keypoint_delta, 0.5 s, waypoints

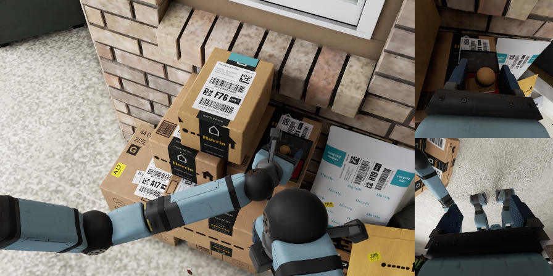R 97 674 222, 0 100 0, 35 0 -94, 94. L 188 985 630, 50 37 78, 84 0 -54, 60. Camera 1674, -2 82 57, 100 2 0

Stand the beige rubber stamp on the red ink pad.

R500500500 L462457422
